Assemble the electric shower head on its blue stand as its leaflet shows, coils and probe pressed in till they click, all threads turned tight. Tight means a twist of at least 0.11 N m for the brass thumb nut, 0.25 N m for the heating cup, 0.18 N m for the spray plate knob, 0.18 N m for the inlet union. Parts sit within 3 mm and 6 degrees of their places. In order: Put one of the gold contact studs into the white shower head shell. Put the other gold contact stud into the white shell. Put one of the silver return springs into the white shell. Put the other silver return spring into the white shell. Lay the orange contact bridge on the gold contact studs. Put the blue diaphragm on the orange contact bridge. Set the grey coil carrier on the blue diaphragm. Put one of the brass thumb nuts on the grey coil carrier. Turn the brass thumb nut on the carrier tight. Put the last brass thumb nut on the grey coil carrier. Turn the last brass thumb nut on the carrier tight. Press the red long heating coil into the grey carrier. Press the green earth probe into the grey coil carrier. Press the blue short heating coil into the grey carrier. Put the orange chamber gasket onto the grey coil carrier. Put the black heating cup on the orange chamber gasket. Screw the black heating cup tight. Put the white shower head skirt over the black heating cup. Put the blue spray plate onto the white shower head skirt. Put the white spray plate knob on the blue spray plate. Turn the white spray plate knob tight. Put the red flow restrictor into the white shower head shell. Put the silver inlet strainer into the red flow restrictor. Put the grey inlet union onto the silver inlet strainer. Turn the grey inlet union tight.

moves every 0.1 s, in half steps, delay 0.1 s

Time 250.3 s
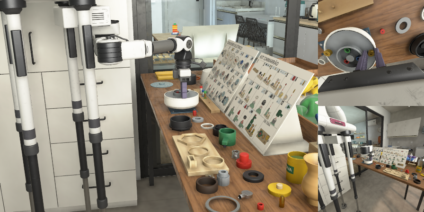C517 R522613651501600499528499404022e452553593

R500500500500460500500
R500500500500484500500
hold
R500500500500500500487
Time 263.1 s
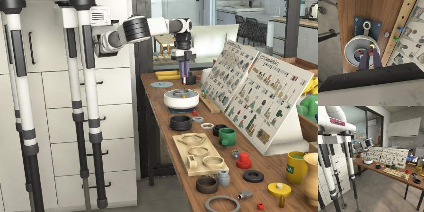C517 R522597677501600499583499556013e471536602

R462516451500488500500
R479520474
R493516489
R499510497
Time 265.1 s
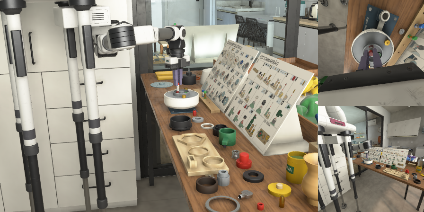C517 R517604671501600499579500561013e463541598

R500516500
hold
hold
R500510500
R500504500
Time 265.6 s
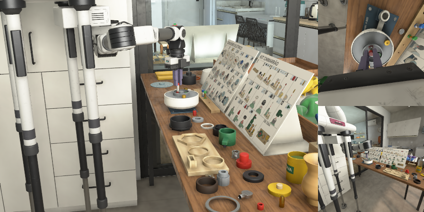C517 R517604671501600499579500561013e464541598

R500500500
R500496500
hold
hold
R500500500
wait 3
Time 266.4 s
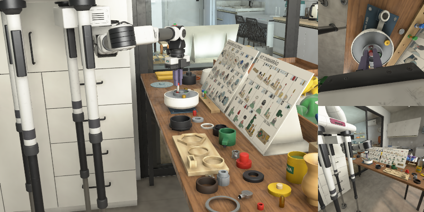C517 R517604671501600499579500561013e464541598

R500500500500500500510
R500500500500500500509
hold
hold
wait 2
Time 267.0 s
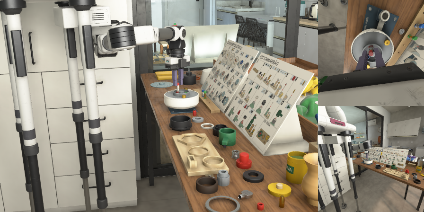C517 R517604671501600499579500561022e464541598

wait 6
R503480503
R512464508
R542470525500494500500
R570492541500490500505
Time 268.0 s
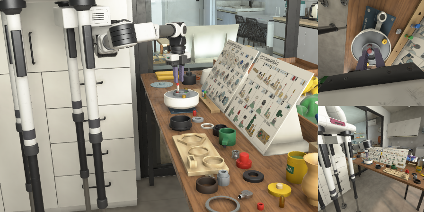C517 R520599673501600499579500562022e467538600

R587518554500486500500
R590536557500488500500
R588546558500488500500
R587548555501488498500
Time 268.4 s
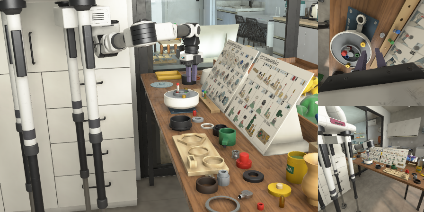C517 R538605685500600499573501569027e487541610

R575546547501488498500
R559542537501492498500e554532540
R535532523499496497500e532526524
R516522510
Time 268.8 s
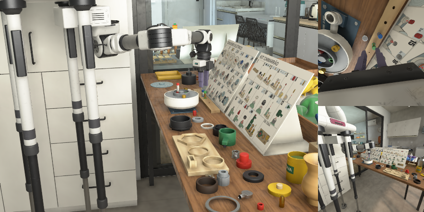C517 R550613693500600499568500573027e499547618

R506510502501498498500
hold
hold
hold
hold
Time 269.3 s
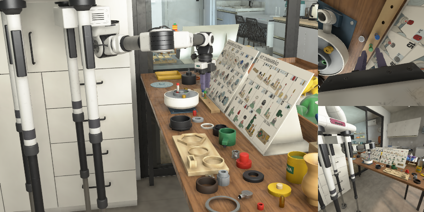C517 R551614693501600499568500574027e499548619

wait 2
R500516500
R499530502499500502500
R499532502
R500524500
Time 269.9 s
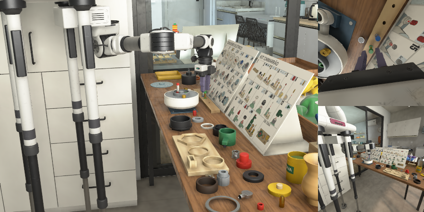C517 R551619693500600499568500574027e500550619

R498514499
hold
hold
R500498500500500500480
hold
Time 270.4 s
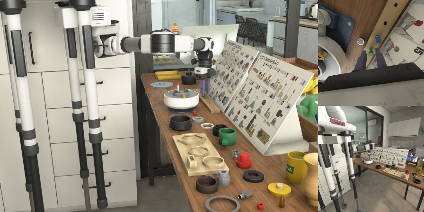C517 R550620693500600499568500574027e500550619

hold
hold
hold
hold
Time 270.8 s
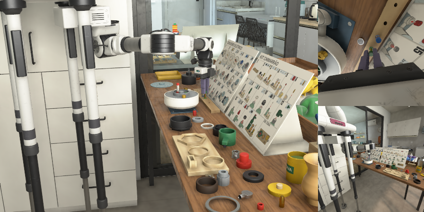C517 R550620693500600499568500573013e500550619

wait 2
R501484498
R496464494
R478442478
R459432458
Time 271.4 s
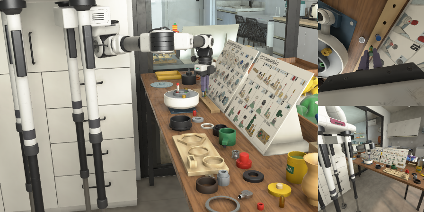C517 R549614692501600499568500574013e498547617

R446430443
R438434434
R430448427
R427464424500500500500e400490446
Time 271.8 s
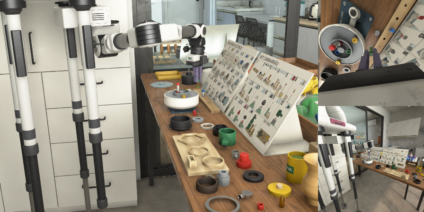C517 R537601679501600499568500574013e482539607

R434488433
R448506448
R471516469
R488518487
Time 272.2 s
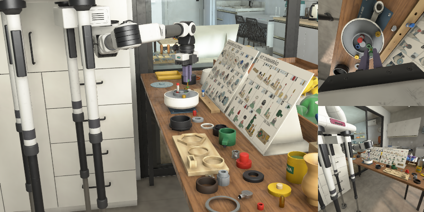C517 R526601667501600499568500573013e466541599

hold
hold
hold
hold
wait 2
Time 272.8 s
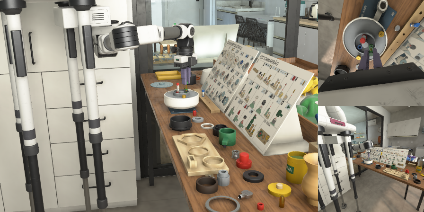C517 R526602667501600499568500574013e466541599

hold
R500504500
R500508500
R500510500
R500510500
R500510500
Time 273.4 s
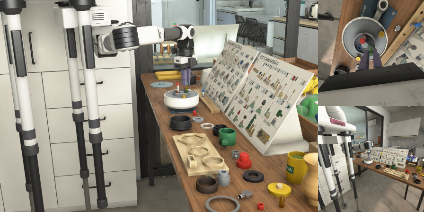C517 R526603667501600499568500574013e467542599

R499510502
R499512502
R500514500
R500518500
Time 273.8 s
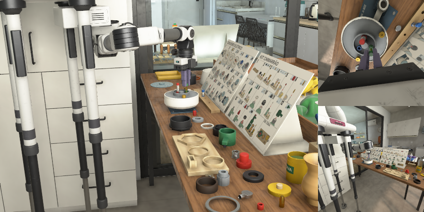C517 R526604667501600499568500574013e467542599

R500520500
hold
hold
R500508500
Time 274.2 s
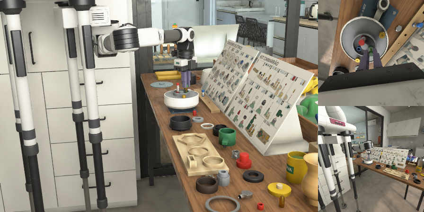C517 R526606667501600499568500574013e467543599

R500504500
R500500500
R500496500
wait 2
R500500500
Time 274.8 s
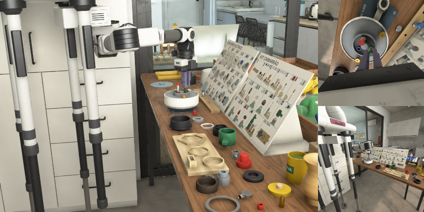C517 R526606667501600499568500574013e467543599

hold
hold
hold
R500500500500500500510
R500500500500500500509
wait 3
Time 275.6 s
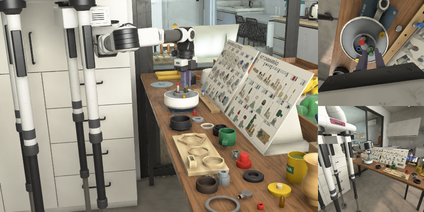C517 R526606667501600499568500574022e467543599

hold
R500482500
R504466506
R518466527500492500500
R535482552499484502505
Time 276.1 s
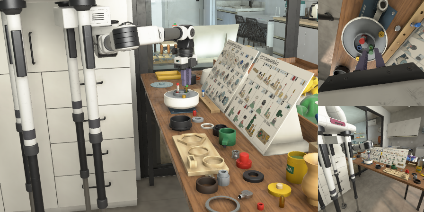C517 R527601668501600499568500574022e469540600

R547504571499480502500
R553524580500480500500
R553536580501478498500
R553540580501478498500
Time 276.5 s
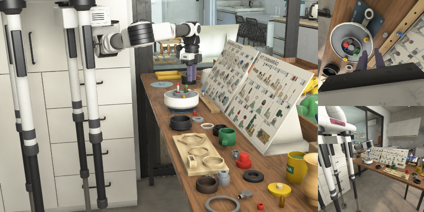C517 R536603683500600499557501582027e487541610

R551540579500478500500
R550540577500478500500
R542536563500482500500
R530532547501486498500
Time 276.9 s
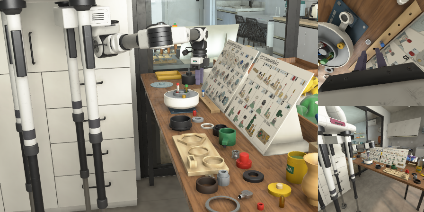C517 R546611699500600499543501590027e502546622

R517526525
R507518511
hold
R500502500
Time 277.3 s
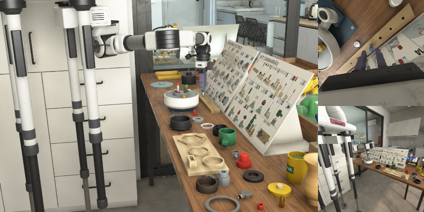C517 R549615703501600499539501592027e505548625

hold
R500500500
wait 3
R500510500
R500522500
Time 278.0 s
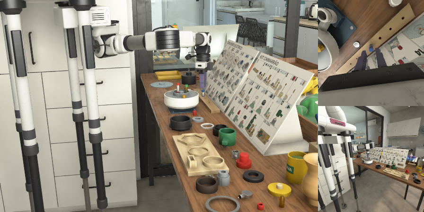C517 R549616703501600499539501592027e505548625

R499526502
R500524500500498500500
R500518500e501516498
R500512500
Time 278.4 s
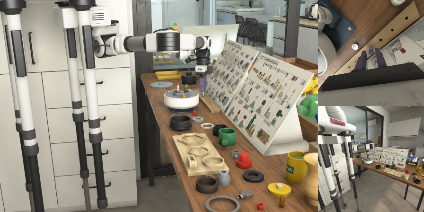C517 R549621703501600499538501592027e506551625

R502506501
hold
hold
R500500500500500500480
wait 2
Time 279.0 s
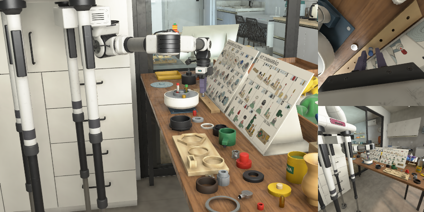C517 R550622704501600499538501592027e506552625

hold
hold
hold
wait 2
R499482497
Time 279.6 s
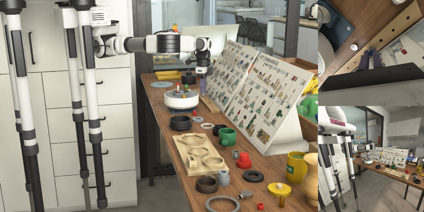C517 R550622704501600499538501592013e506552625

R494462492
R478444471
R461438446
R448436429
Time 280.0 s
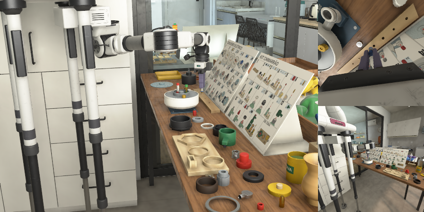C517 R545612698501600499538500592013e500546620

R444436423
R441438420
R441440420e408480443
R439442420
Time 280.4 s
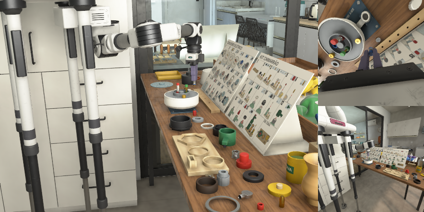C517 R534599682501600499538500592013e482540607

R440448418
R437472414
R436502416
R455536442
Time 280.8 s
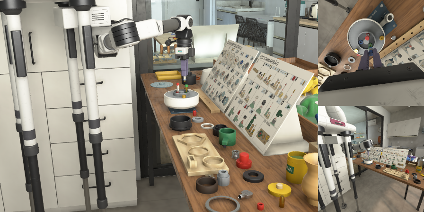C517 R521594665501600499538501592013e461540597

R476558471
R493554491
R499532497
R500512500
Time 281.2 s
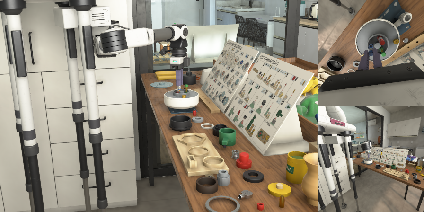C517 R518603661500600498538501592013e456544595

hold
hold
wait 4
R500502500
R499506502
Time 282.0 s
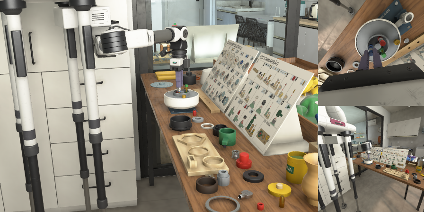C517 R518604661500600498538501592013e456545595

R499510502
R499510502
R500510500
R500510500
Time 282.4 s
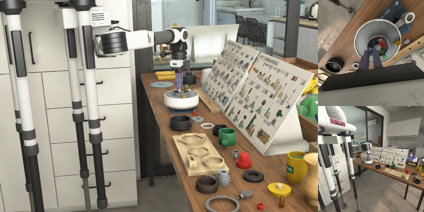C517 R518606661500600498538501592013e456545595

R500510500
R500510500
R500510500502500501500
R500512500
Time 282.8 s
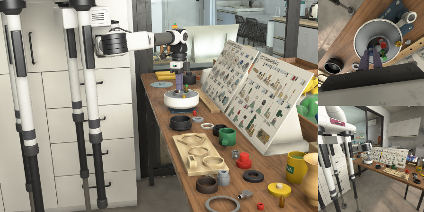C517 R518607661500600499538501592013e456546595

R500514500
hold
hold
R499508502
R499504502e501510498
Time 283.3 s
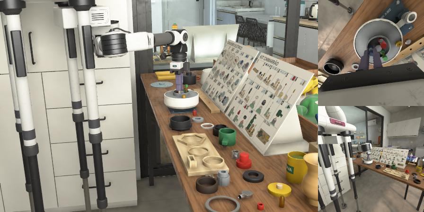C517 R518607661500600499538501592013e456546595

R499500502
R499496502
hold
hold
R500500500500500500500
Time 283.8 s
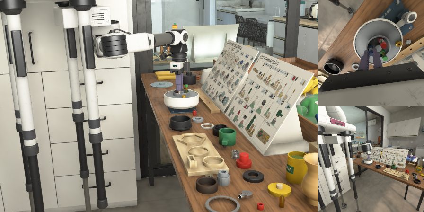C517 R518607661500600499538501592013e456547595

hold
hold
hold
R500500500500500500510
R500500500500500500509
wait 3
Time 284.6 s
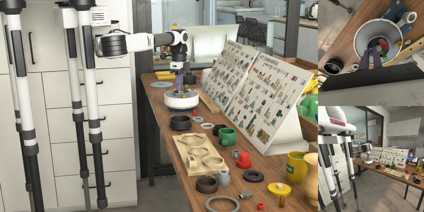C517 R518607661500600499538501592022e456547595

hold
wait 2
R499480502
R501460509
R508452537500502500500
